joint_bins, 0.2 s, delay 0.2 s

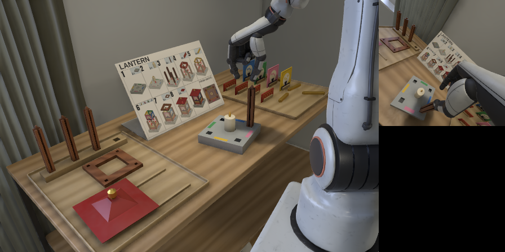R joints 58 4 108 23 62 -95, 435 -373 232, 0 0 -100, 100 -1 0, 19, tips 22 38 176, 22 95 178, 9 62 105, -14 57 93, -30 55 84. Torso joints 474. Base. Camera 38 517 585, 51 -71 -49, -83 -56 -6

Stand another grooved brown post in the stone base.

106 124 131 126 111 158 37 128 128 128 128 128 128 128 128 128 128 128 128 128 128 128 128 128 128 128
